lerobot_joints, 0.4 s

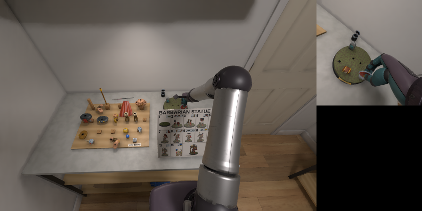R joints 15 54 10 86 -6 3 -6, 677 -50 89, 0 1 -100, 100 2 0, 0, tips 16 38 124, 24 54 125, 7 54 125, -10 43 56, -22 42 51. Torso joints 785. Base. Camera 22 151 828, 66 -2 -75, -3 -100 0
{"j1.pos": 14.9, "j2.pos": 54.4, "j3.pos": 10.2, "j4.pos": 86.5, "j5.pos": -6.2, "j6.pos": 3.2, "j7.pos": -6.2, "grip.pos": 0, "thumb_x.pos": 15.9, "thumb_y.pos": 38.4, "thumb_z.pos": 123.8, "index_x.pos": 23.7, "index_y.pos": 53.7, "index_z.pos": 125.4, "middle_x.pos": 7.0, "middle_y.pos": 53.7, "middle_z.pos": 125.1, "ring_x.pos": -10.0, "ring_y.pos": 43.1, "ring_z.pos": 55.7, "little_x.pos": -22.0, "little_y.pos": 41.8, "little_z.pos": 51.0, "t1.pos": 784.8, "forward.pos": 0.0, "left.pos": 0.0, "turn_left.pos": 0.0}

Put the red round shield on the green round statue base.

{"j1.pos": 15.0, "j2.pos": 54.5, "j3.pos": 10.2, "j4.pos": 87.5, "j5.pos": -6.0, "j6.pos": 0.9, "j7.pos": -6.0, "grip.pos": 0, "thumb_x.pos": 18.3, "thumb_y.pos": 54.5, "thumb_z.pos": 117.7, "index_x.pos": 22.6, "index_y.pos": 46.7, "index_z.pos": 122.4, "middle_x.pos": 5.0, "middle_y.pos": 44.7, "middle_z.pos": 120.1, "ring_x.pos": -10.4, "ring_y.pos": 42.5, "ring_z.pos": 55.9, "little_x.pos": -21.4, "little_y.pos": 41.4, "little_z.pos": 51.1, "t1.pos": 784.8, "forward.pos": 0.0, "left.pos": 0.1, "turn_left.pos": 0.0}
